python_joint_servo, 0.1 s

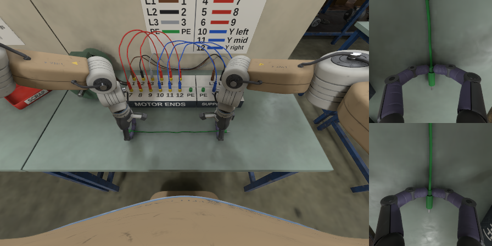R joints 82 10 -104 76 -74 -6 156, 406 -144 -1, 0 -2 -100, 100 -1 0, 5, tips 0 -13 130, 0 9 130. L joints 90 21 -120 87 -60 1 154, 406 224 -2, 0 1 -100, -100 4 0, 6, tips 0 13 130, 0 -9 130. Torso joints 509. Base. Head 0 57. Camera 91 0 565, 54 0 -84, 0 -100 0
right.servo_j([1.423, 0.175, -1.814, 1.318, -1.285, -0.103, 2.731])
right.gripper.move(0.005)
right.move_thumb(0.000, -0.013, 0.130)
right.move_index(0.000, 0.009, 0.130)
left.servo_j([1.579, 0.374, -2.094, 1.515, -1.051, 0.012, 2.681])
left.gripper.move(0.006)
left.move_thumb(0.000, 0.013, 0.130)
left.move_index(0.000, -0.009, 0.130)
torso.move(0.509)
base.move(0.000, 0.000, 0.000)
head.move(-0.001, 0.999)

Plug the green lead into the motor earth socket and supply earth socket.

right.servo_j([1.437, 0.196, -1.797, 1.349, -1.296, -0.095, 2.738])
right.gripper.move(0.000)
right.move_thumb(0.000, -0.001, 0.122)
right.move_index(0.000, -0.008, 0.118)
left.servo_j([1.598, 0.387, -2.082, 1.537, -1.067, 0.021, 2.687])
left.gripper.move(0.000)
left.move_thumb(0.000, 0.008, 0.127)
left.move_index(0.000, -0.001, 0.125)
